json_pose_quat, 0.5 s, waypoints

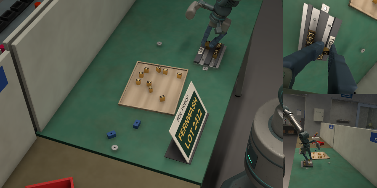R 326 -432 67, 28 -6 -96, 92 -28 29, 18. Base. Camera 547 1064 1225, 3 -71 -70, -100 -2 -3
{"arm": {"position": [0.326, -0.432, 0.067], "rotation": [0.110, 0.794, 0.590, 0.094], "gripper": 0.018}, "base": [0.000, 0.000, 0.000]}

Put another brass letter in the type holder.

{"arm": {"position": [0.324, -0.434, 0.061], "rotation": [0.114, 0.809, 0.570, 0.088], "gripper": 0.010}}
